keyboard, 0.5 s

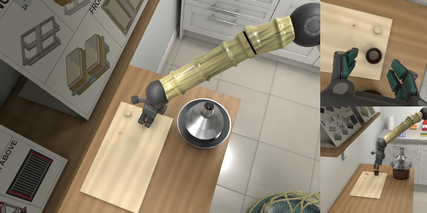R -68 1091 455, -18 98 9, 43 0 90, 84. Camera 1196, -2 91 41, 100 2 0

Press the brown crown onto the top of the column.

> a9 f45 w4
